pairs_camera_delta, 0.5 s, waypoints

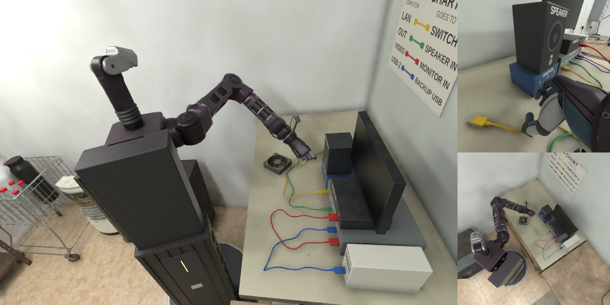R 366 11 1028, 72 44 54, 23 57 -78, 18, tips 14 18 91, 14 60 92, 5 37 62, -8 34 55, -18 33 50. Base. Camera 1632, -18 -77 -62

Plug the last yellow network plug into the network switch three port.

position x=+62 y=-33 z=+41 rotation rx=-1.2 ry=-6.6 rz=-6.5 grip=+1 thumb thumb_x=+0 thumb_y=+0 thumb_z=+0 index index_x=+0 index_y=+0 index_z=+0 middle middle_x=+0 middle_y=+0 middle_z=+0 ring ring_x=+0 ring_y=+0 ring_z=+1 little little_x=-1 little_y=+0 little_z=+0 | base forward=+0 left=+0 turn_left=+0.0
